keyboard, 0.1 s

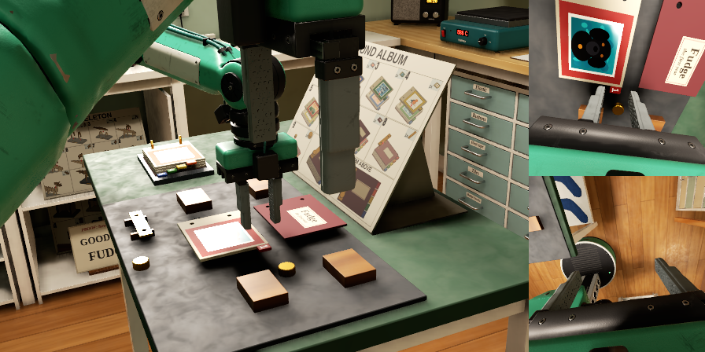R 14 141 417, 0 100 0, 40 0 -92, 110. L -29 398 852, -1 100 1, 93 0 37, 36. Camera 474, -2 36 93, 100 6 0

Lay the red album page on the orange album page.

L> d2 f1 s5
